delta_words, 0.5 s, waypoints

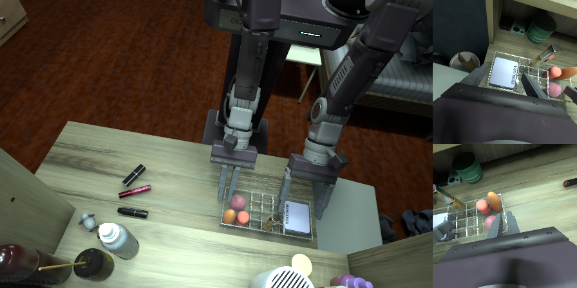R 83 607 231, -9 77 -63, -99 0 14, 14. L 279 597 195, -10 76 -64, -99 0 15, 90. Camera 652, 8 83 54, 100 -10 0

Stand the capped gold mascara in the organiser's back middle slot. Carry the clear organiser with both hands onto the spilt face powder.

R right 6 up 70 away 42 tipaway 0 L right 6 up 69 away 43
